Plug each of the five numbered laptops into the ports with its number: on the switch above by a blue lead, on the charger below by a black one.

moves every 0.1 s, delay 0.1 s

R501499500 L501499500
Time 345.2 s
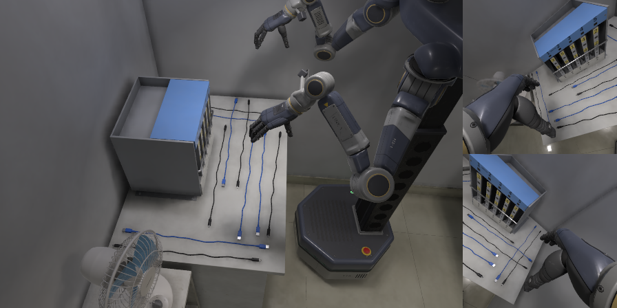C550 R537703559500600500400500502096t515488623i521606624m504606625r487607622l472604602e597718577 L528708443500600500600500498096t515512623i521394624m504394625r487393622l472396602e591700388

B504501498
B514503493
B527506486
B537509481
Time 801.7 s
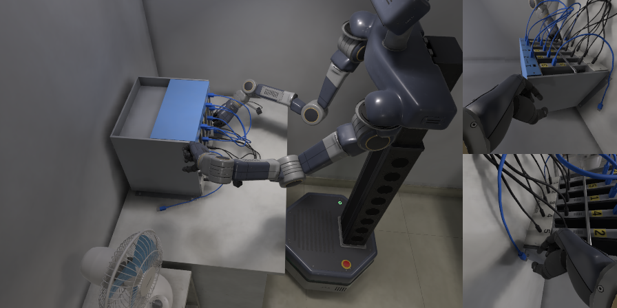C550 R477795542441576526458499409011t515529624i515565626m506543574r490539564l478539559e580753514 L458733433429569513487505401009t515470624i515436625m507457574r490460566l478461559e543738428

hold
hold
Ri499501500r501502503
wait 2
Rr501502504
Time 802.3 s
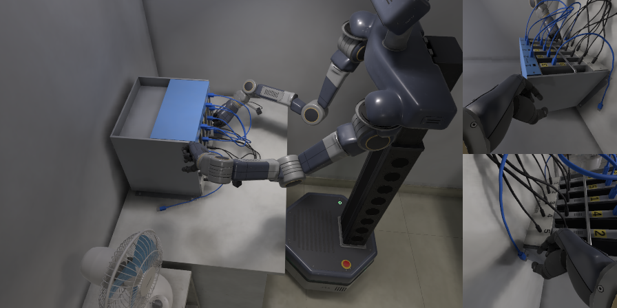C550 R477795542440575526459499409010t515529624i515565625m506543574r490539565l478539559e580753514 L458733433429569513487505401009t515470624i515436625m507457574r490460566l478461559e543738428

Ri500502500
Rr501503504 L498501501
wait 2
Rr500504504
Ri499501500
R492499501499503499500
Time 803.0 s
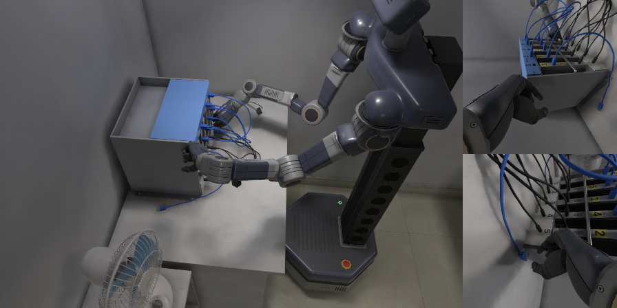C550 R477796542440575526459499409011t515529624i515566625m506544574r490540565l478539559e580753514 L457733434429569513487505401009t515470624i515436625m507457574r490460566l478461559e543738428

R490510501500502503500e495497498
R488522501502502506500i500499500r500504504e497498499
R489528501502502503500i500501500
R490524501i500502501r500503504
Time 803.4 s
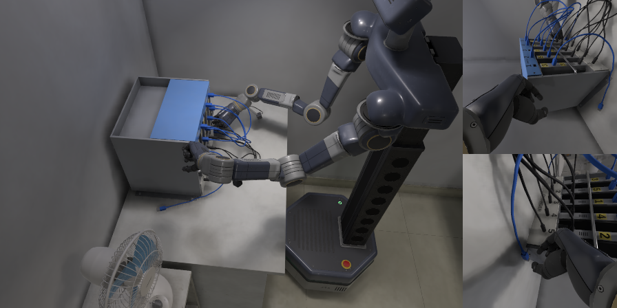C550 R476800542432568527460497409010t515529624i515563625m506544574r490541566l478539559e582754515 L458733434429569513487505401009t515470624i515436625m507457574r490460566l478461559e543738428

R491515501i500504501
R491509501i499504501
R491505502i499505501
R492505504
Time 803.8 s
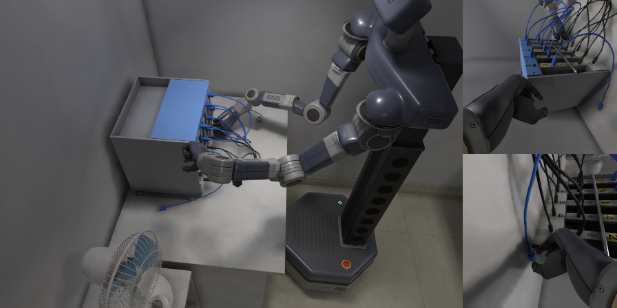C550 R476804542431567527460496408010t515529624i516563625m506544574r491541567l478539559e583754515 L458733434429569513487505401009t515470624i515436625m507457574r490460566l478461559e543738428

R492505505i499505501
R493506505i499505501r499501502
R493509505
R493512504t500504500i500498500r499500500
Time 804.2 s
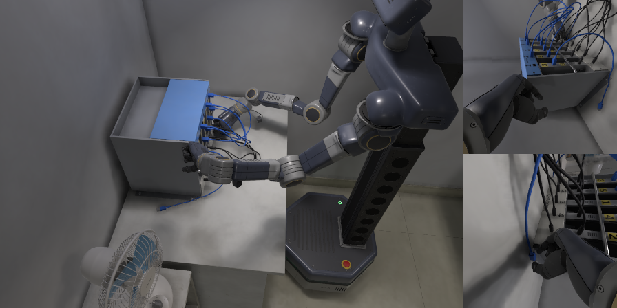C550 R476805543431568527461497408011t515529624i515565626m506544574r490541568l478539559e582754516 L457733433429569513487505401009t515470624i515436625m507457574r490460566l478461559e543738428

R493509502i500495500r500499499
Rt500504500i501494500r501500499
Rt500504500i501494500
Ri501494500
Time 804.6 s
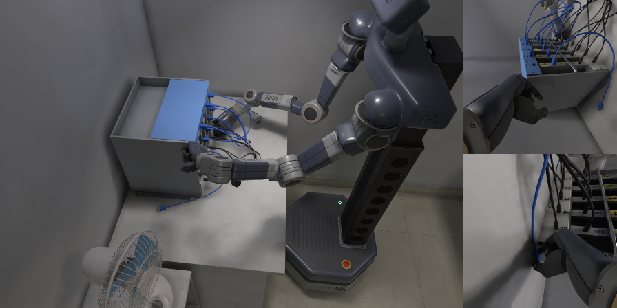C550 R475807544433568528459497409004t514533624i516561626m506543573r490540566l478539559e581754516 L457733434429569513487505401009t515470624i515436625m507457574r490460566l478461559e543738428

Rt501503500i501493499
Rt501504500i501492499
Rt501503499i501493498m500501501
Rt501509497i502488496m500501499r500501498l501501498
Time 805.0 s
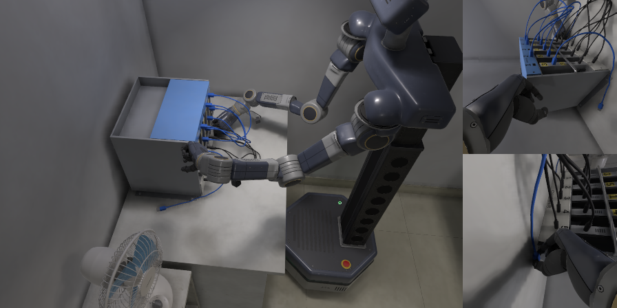C550 R475807544433569528459497409001t514534625i516558627m506542573r490540565l478539559e580754516 L457733434429569513487505401009t515470624i515436625m507457574r490460566l478461559e543738428

Rt502514495i503484493m500500497r500500497
Rm500500497r500500497l501501497
R499500498t502516495i503485495m500500497r500500497
R499499499t502515495m500500497r500500497l500500498
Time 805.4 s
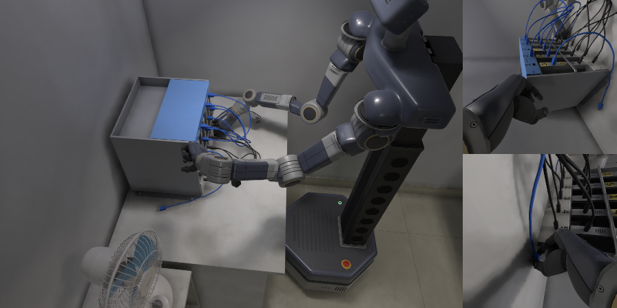C550 R475807544434569528459497409000t514534624i516556625m506542569r490540562l479540557e580753516 L457733434429569513487505401009t515470624i515436625m507457574r490460566l478461559e543738428

R500496499i502486495m500500497r500500497l500500498
R500493500
R500487500m501501498r500501498l500501498
R500483501
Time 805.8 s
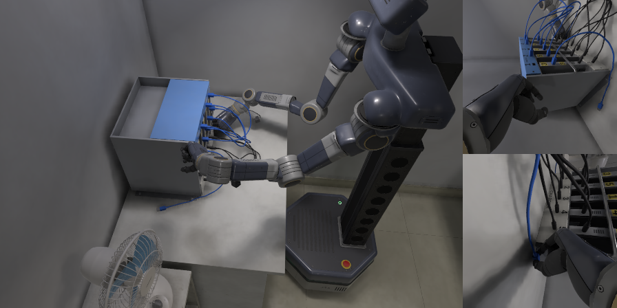C550 R475805544434570528459498409000t514534624i516556626m506542566r491540559l479540554e580753516 L457734434429569513487505401009t515470624i515436625m507457574r490460566l478461559e543738428

R500488501
R500495500t503515495m500501499r499501499l500501498
hold
hold
Rm500502499r500501499
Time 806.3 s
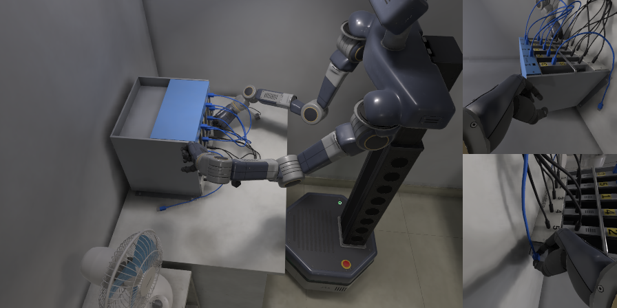C550 R474802544434570528459498409000t514535624i516556626m506543563r490541557l478542552e581754515 L457733434429569513487505401009t515470624i515436625m507457574r490460566l478461559e543738428

R503499499
R518498498
R534498496e537513501
R541497495e547514507
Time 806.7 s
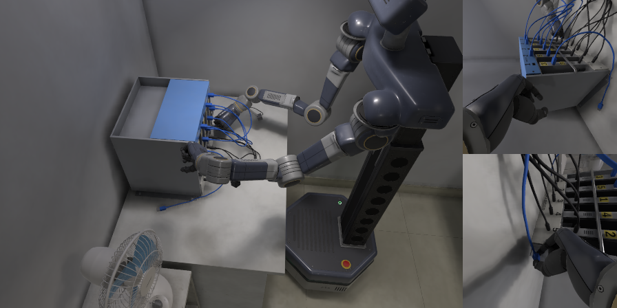C550 R479802543435570529458498409001t514535624i516556626m507545562r490542556l478542551e585755516 L456734434429569513487505401009t515470624i515436625m507457574r490460566l478461559e543738428

R542497495e553512519
R541497496
R539497497
R539497496
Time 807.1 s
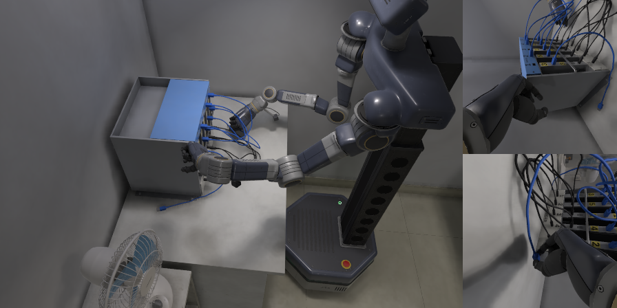C550 R497800541435570529458498409001t514535624i516556626m507545562r490542556l478542551e609760525 L457733434429569513487505401009t515470624i515436625m507457574r490460566l478461559e543738428

R539497495500500501500
R540498495
R541498495
R541498495
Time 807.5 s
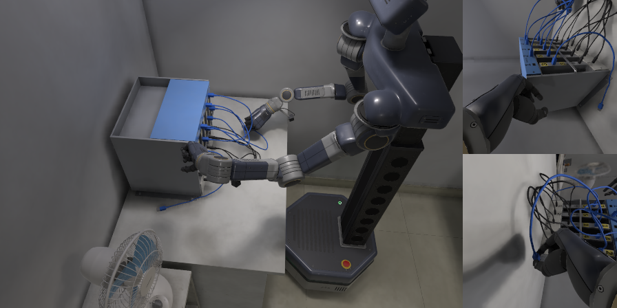C550 R515799539434569529458498409001t514535624i516556626m507545562r490542556l478542551e632755548 L457733434429569513487505401009t515470624i515436625m507457574r490460566l478461559e543738428

R540498495t504515495r500501499
R540498495
R534498497500499499500
R503497509500495496500
